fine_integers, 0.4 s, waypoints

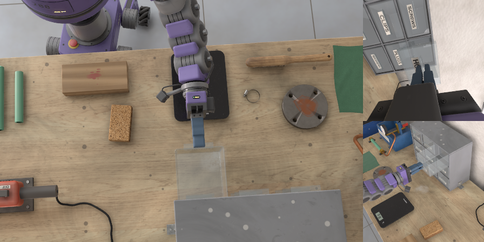R 563 524 1151, 98 20 0, 0 -1 100, 8. Camera 741 498 2342, -19 -2 -98, -13 99 0
56317,52351,115140,11107,13554,13609,780

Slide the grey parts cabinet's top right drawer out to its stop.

54898,52171,115113,11099,13490,13676,6129
